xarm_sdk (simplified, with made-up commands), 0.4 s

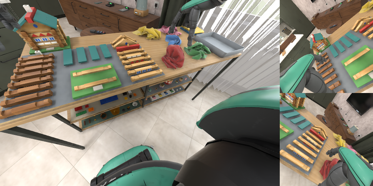R 452 -378 245, 0 0 -100, 100 0 0, 96, tips 15 -12 123, 23 106 124, 6 106 125, -10 40 66, -21 39 60. L 512 140 282, 0 0 -100, -100 0 0, 96, tips 15 12 123, 23 -106 124, 6 -106 125, -10 -40 67, -21 -39 60. Base. Head -26 44. Camera 155 -36 405, 50 -32 -81, -43 -90 9
right.set_servo_cartesian([452.5, -378.2, 245.2, -179.9, 0.0, 90.0])
right.set_gripper_position(850)
right.move_thumb(15.0, -12.3, 123.0)
right.move_index(23.2, 105.5, 124.3)
right.move_middle(6.1, 106.3, 125.3)
right.move_ring(-9.8, 40.1, 66.3)
right.move_little(-21.2, 38.6, 60.1)
left.set_servo_cartesian([512.0, 139.6, 281.7, 179.9, 0.0, -90.0])
left.set_gripper_position(850)
left.move_thumb(15.2, 12.3, 123.0)
left.move_index(23.2, -105.6, 124.3)
left.move_middle(6.0, -106.2, 125.3)
left.move_ring(-9.6, -40.4, 66.6)
left.move_little(-21.5, -38.8, 59.8)
base.move(0.0, 0.0, 0.0)
head.move(-26.0, 44.1)

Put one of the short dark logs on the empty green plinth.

right.set_servo_cartesian([453.9, -378.2, 214.2, -179.5, -0.2, 90.0])
right.move_thumb(14.9, -12.0, 123.1)
right.move_index(22.6, 105.6, 124.3)
right.move_middle(5.4, 106.3, 125.3)
right.move_ring(-9.9, 40.0, 66.4)
right.move_little(-20.6, 38.5, 60.6)
left.set_servo_cartesian([513.2, 138.9, 250.0, 179.5, 0.2, -90.0])
left.move_thumb(15.1, 12.0, 123.1)
left.move_index(22.6, -105.7, 124.2)
left.move_middle(5.5, -106.2, 125.3)
left.move_ring(-9.7, -40.6, 66.5)
left.move_little(-21.0, -38.7, 59.5)
